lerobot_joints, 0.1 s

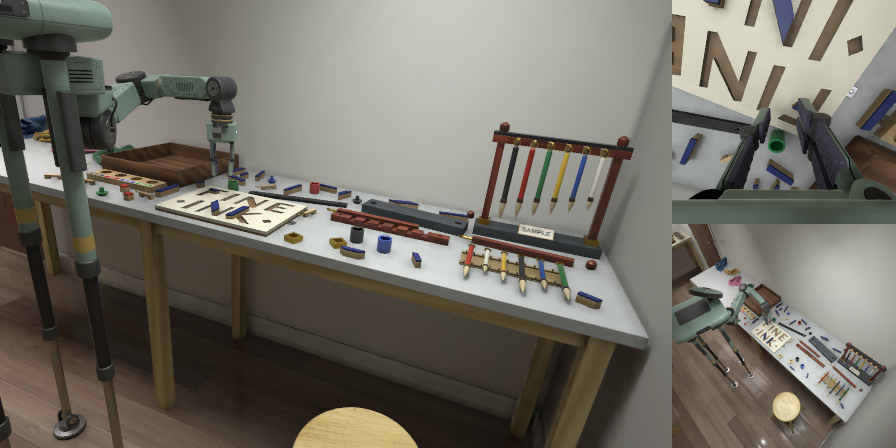R joints -42 101 76 129 72 93 57, 550 -149 902, 0 0 -100, -56 83 0, 34. Torso joints 618. Base. Camera -377 -1112 1243, 81 46 -36, 52 -85 8
{"j1.pos": -42.1, "j2.pos": 101.4, "j3.pos": 76.0, "j4.pos": 128.9, "j5.pos": 72.2, "j6.pos": 93.3, "j7.pos": 56.8, "grip.pos": 29, "t1.pos": 617.9, "forward.pos": 0.0, "left.pos": 0.0, "turn_left.pos": 0.0}

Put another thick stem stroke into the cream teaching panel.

{"j1.pos": -45.6, "j2.pos": 99.6, "j3.pos": 76.7, "j4.pos": 123.7, "j5.pos": 74.8, "j6.pos": 95.6, "j7.pos": 70.7, "grip.pos": 29, "t1.pos": 618.0, "forward.pos": 0.0, "left.pos": -0.1, "turn_left.pos": 0.0}
